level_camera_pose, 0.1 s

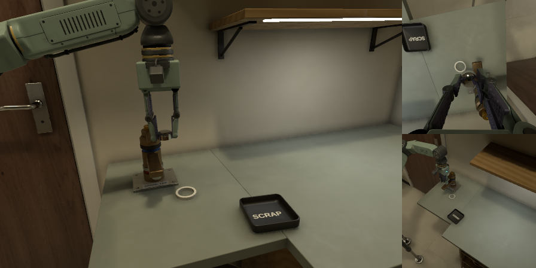R -88 157 522, -1 100 1, -100 -1 -9, 32. Camera 339, -1 31 95, 100 4 0
R478539380499600501400499491032

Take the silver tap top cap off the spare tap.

R485547367500600501401500487000
